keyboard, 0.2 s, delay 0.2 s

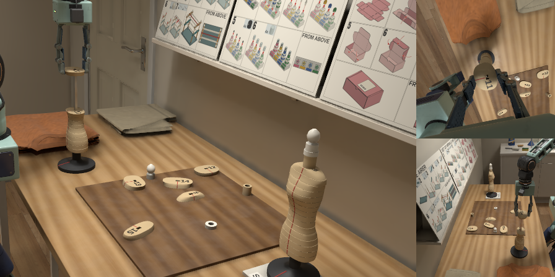R -363 320 1455, 0 100 0, 87 0 50, 55. Base. Camera 634, 2 33 94, 100 -7 0

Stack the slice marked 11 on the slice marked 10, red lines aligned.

> f3 x4
